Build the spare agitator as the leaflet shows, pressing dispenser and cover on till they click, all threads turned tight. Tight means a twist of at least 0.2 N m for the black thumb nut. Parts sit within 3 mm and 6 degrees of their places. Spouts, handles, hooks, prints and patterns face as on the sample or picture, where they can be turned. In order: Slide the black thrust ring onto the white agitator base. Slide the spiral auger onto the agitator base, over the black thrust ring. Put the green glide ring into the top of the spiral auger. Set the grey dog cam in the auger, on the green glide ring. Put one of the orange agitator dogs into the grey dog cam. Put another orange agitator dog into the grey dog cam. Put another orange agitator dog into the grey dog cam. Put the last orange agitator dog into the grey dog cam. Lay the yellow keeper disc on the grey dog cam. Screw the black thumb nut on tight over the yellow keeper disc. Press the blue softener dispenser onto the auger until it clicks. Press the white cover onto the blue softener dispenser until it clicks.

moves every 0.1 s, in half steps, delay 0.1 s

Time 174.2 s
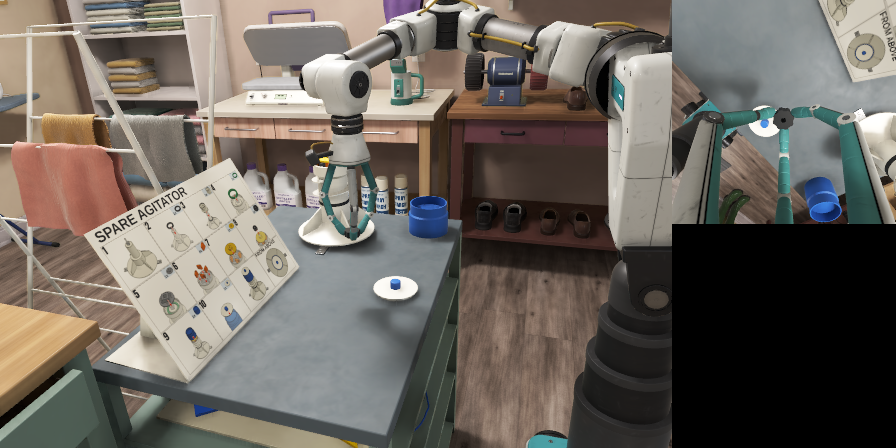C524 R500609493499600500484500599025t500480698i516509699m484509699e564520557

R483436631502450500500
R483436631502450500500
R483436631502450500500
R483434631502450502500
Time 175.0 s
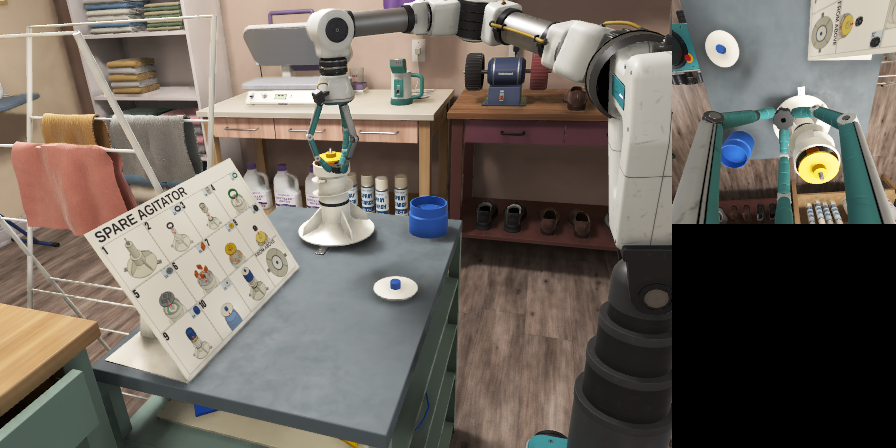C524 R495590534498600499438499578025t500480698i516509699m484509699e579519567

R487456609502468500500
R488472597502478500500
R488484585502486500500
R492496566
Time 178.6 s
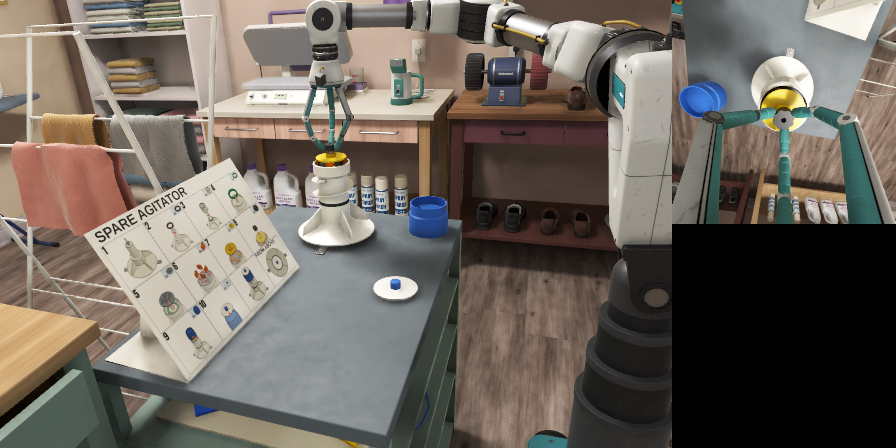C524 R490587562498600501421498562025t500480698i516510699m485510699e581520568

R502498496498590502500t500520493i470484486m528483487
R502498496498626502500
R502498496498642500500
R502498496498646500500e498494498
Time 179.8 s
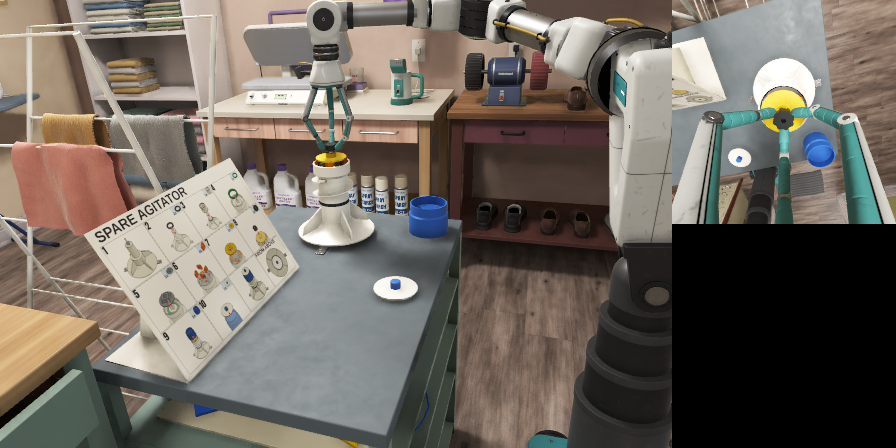C524 R491588562498600501597502525025t500481698i515510699m485510699e582518567

R500498498498650502500
R500498498498650502500
R500498498498650502500
R500498498496648502500e498494498
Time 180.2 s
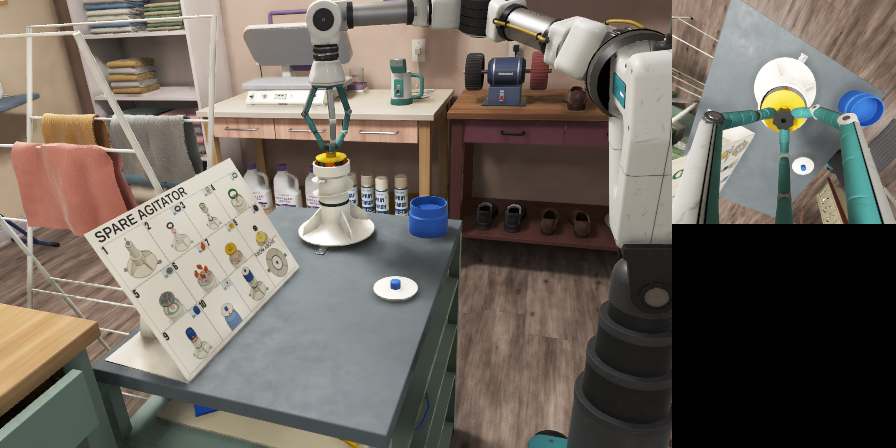C524 R491588562498600501584502446025t500481698i515510699m485510699e582516567

R500498498496648502500
R500498498496648502500
R502498498498650500500
R502498498498650500500e496492496
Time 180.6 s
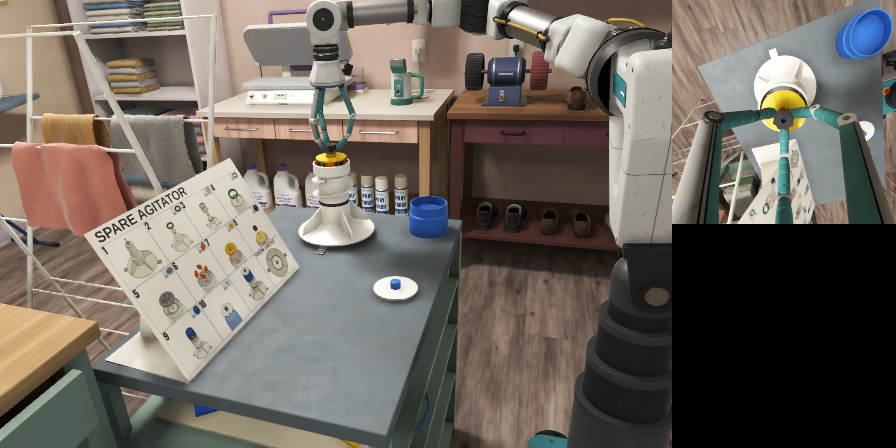C524 R491588562498600500517501401025t500480698i515510699m484510699e582515567

R502498498498650500500
R502498498498648502500
R502498498498648502500
R502498498498648502500e500488496
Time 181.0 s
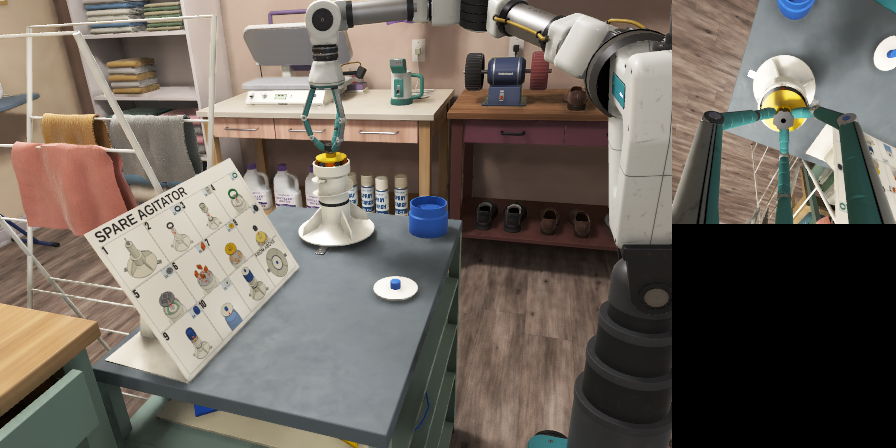C524 R490588562498600501439499421025t500481698i515510699m484509699e582513566

R502498498498642502500
R502498498498604500500
hold
hold
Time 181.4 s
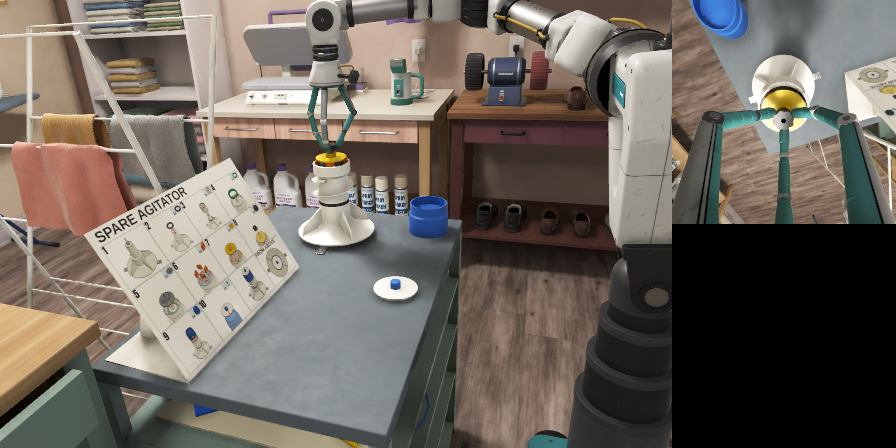C524 R490588562498600501405498470025t500481698i515510699m484510699e582511565

R502498498500506500500
hold
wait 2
R504498496500494500500t500510497i485491494m515491494
R504498496500486500500t500499500i500500501m500500501
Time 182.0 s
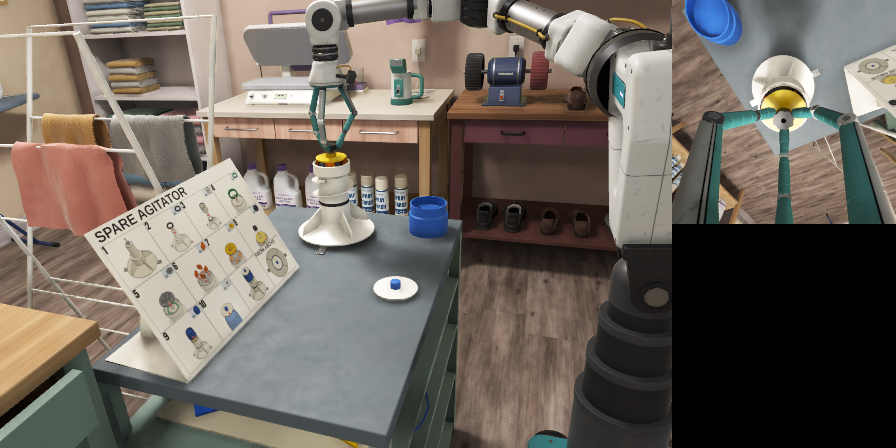C524 R490588562498600501403498475025t500481698i515510699m484510699e582511565

R504498496500474500500i501500500m499500500
R502498498502458500500t500498500i501500500m499500500
R502498498502428500500t500498500i501500499m499500499
R502498498502398500500t500497500i502500500m499501500
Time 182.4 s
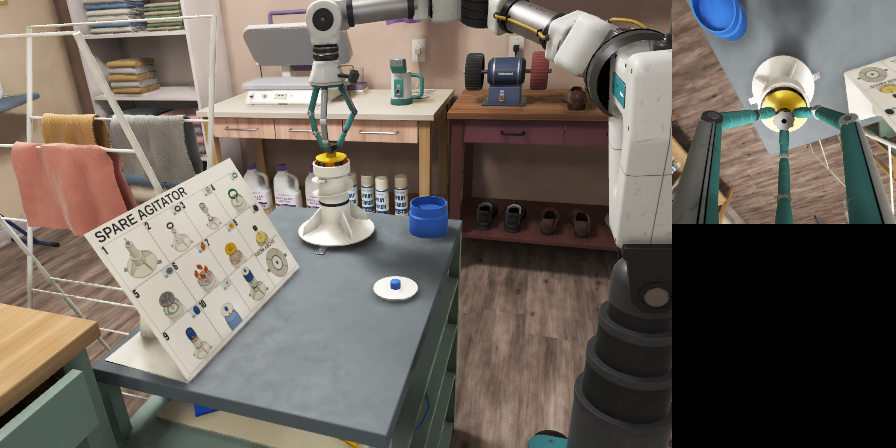C524 R491588562498600500407498464029t500479698i517512699m482511700e582511566

R502498496502376500500t500498500i502500500m499501500
R502498496504366498500t500501500i502499500
R500496496504362500500t500501500i503501500m498502500e496512502
R500496496504362500500t500499501i503501500m497501500
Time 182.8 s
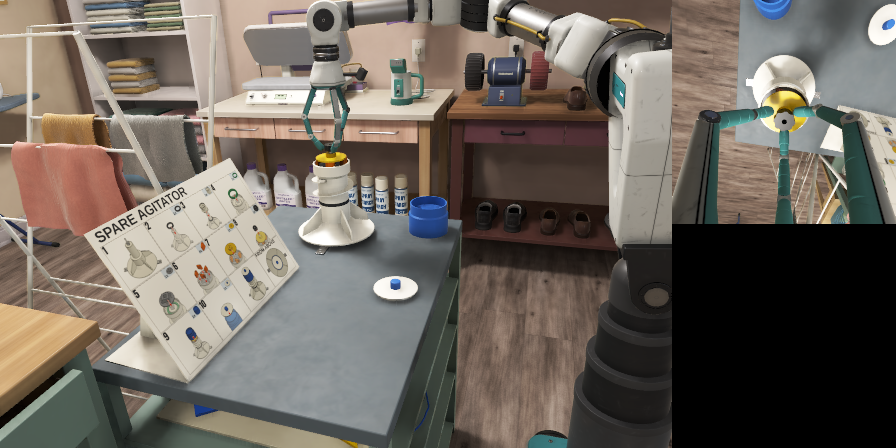C524 R491588562498600500444499417033t500477698i519512699m481511699e582514566

R500496498504362500500m498501500
R502496498504362498500t500498501
R502498498504360498500e498512502
R502498496504360498500t500499500
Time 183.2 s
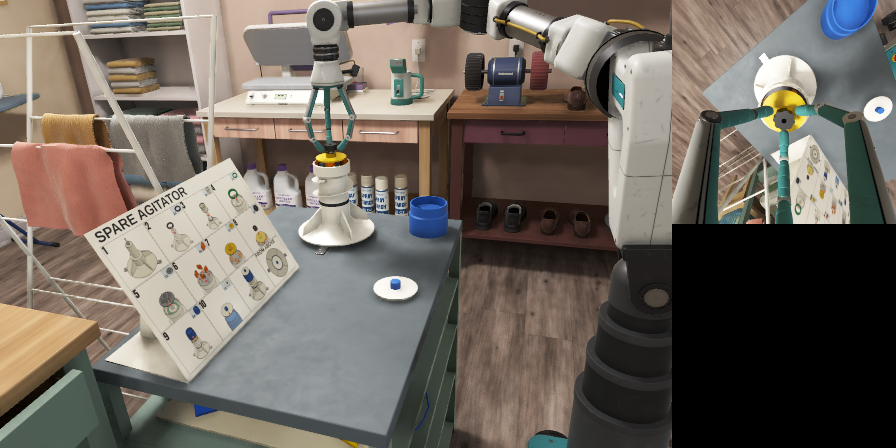C524 R491588562498600501527501404038t500475699i522513699m478513699e582515567

R502496496502360500500t500499500m499500500
R502496496502362500500
R502498498502362500500e498510502
R500498498504362500500
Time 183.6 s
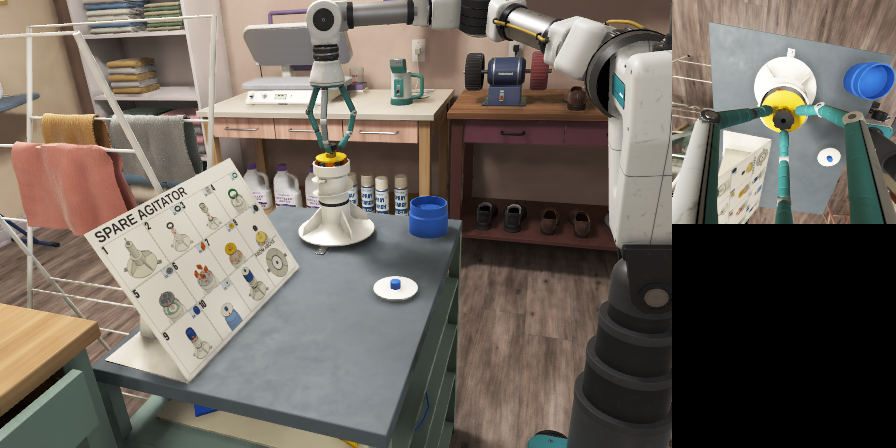C524 R491588562498600500582502442039t500474699i522513699m478513699e582516567

R500496496504362500500
R500496496504362500500
R502496496504362498500
R502498498504360498500e496508500
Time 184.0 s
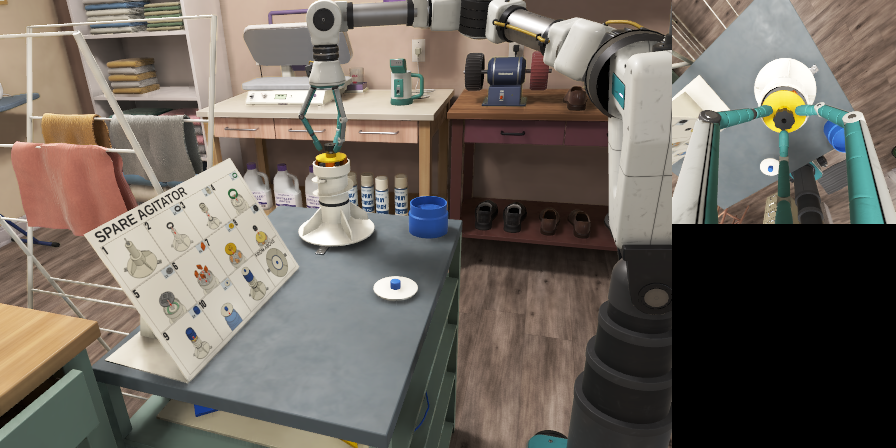C524 R490588562498600500597502524039t500474699i522513699m477513699e582518567

R502498498504360498500
R502498496502360500500
R502496496502362500500
R502498498502362500500
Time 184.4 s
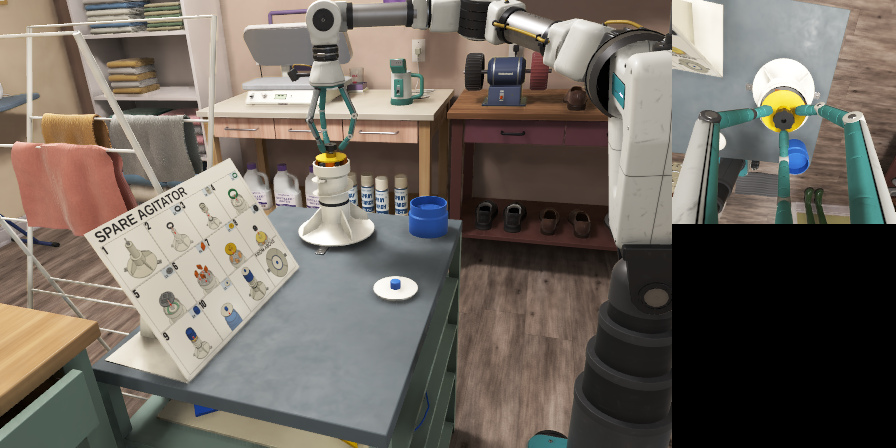C524 R491588562498600501560500580039t500474699i522513699m477513699e582518568

R500496498504362500500e498506502
R500498498504362498500
R502496496504362498500
R502498496504362498500
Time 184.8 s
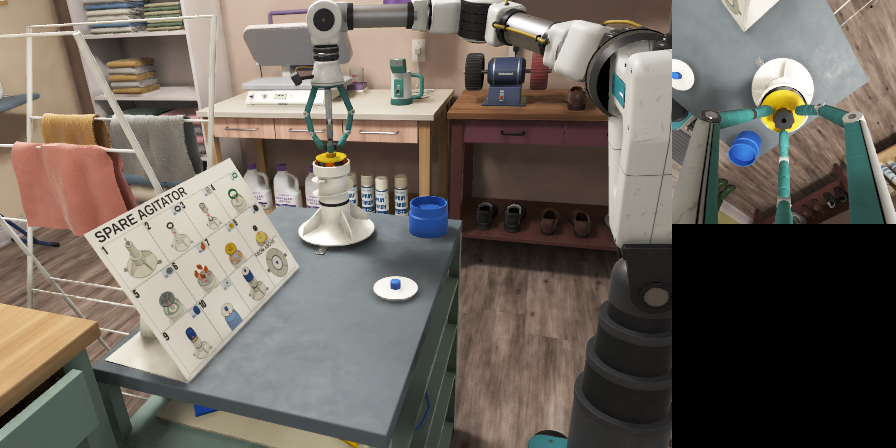C524 R490588562498600501488499599039t500474699i522513699m477513699e582519568

R502498496502360498500
R502498498502366498500t500502500i498499500m502499500e498506500
R502496498502388500500t500504500i496498500m504498500
R500496498502418500500t500504500m504498500
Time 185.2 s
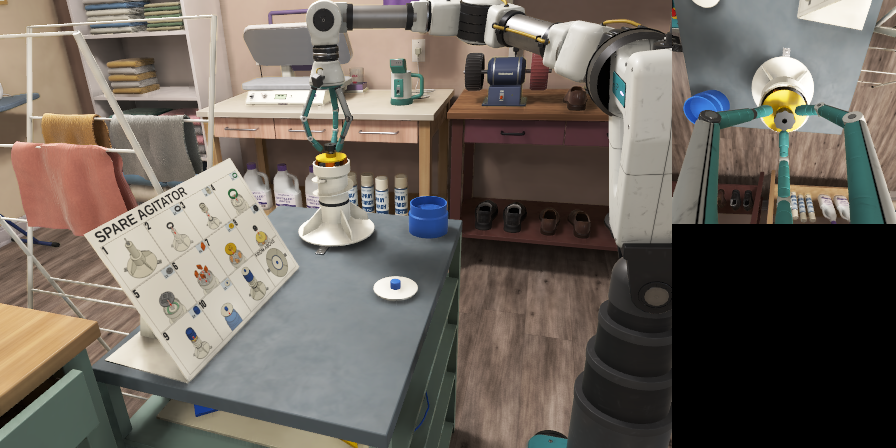C524 R491588562498600501422498563038t500475699i522513699m478513699e581521568

R500496496502452500500t500504500i496498500m504498500
Rt500504500i496497500m504498500
Rt500501500i499498500m501499500
R502498498500498500500t500509497i489493496m512493496
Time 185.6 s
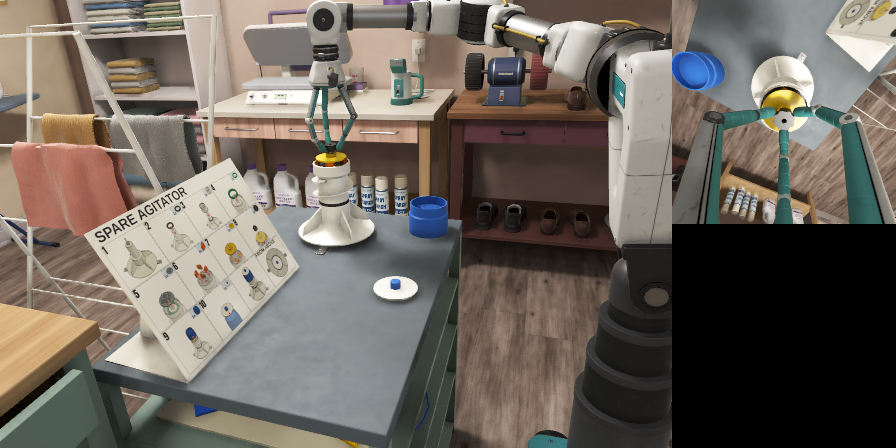C524 R490588562498600501405498530029t500479700i517511700m482510700e581521568

R502498498t500517494i479487491m523487491
Rt500523491i472483487m529484487
Rt500521492
R502496496500524500500
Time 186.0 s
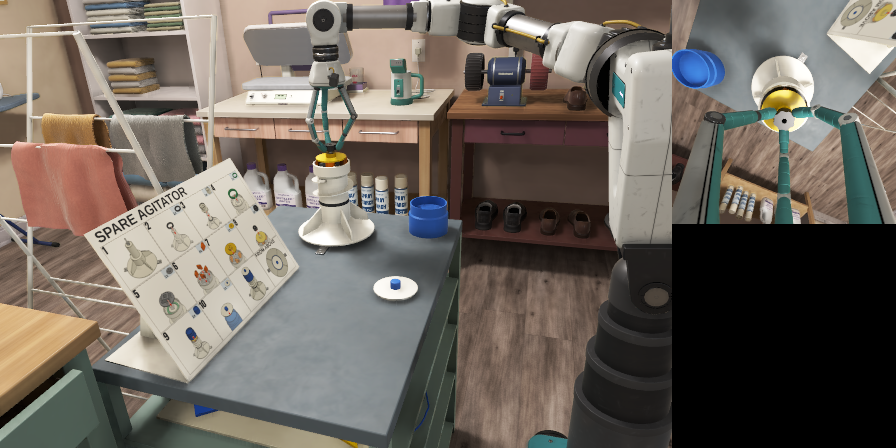C524 R491588562498600501405498530025t500482698i516510699m484509699e581521568

R500496496498568500500
R500496496498610502500
R500496496498634502500
R502496496498644502500e500494500
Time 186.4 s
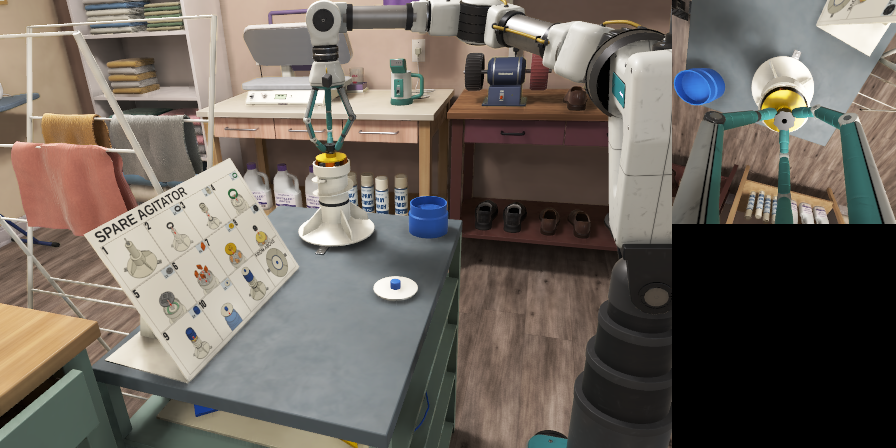C524 R491588562498600500417498555025t500482698i516510699m484510699e581521568

R502496498498646502500
R502496498496648502500
R502496498496648502500
R500496498496648502500
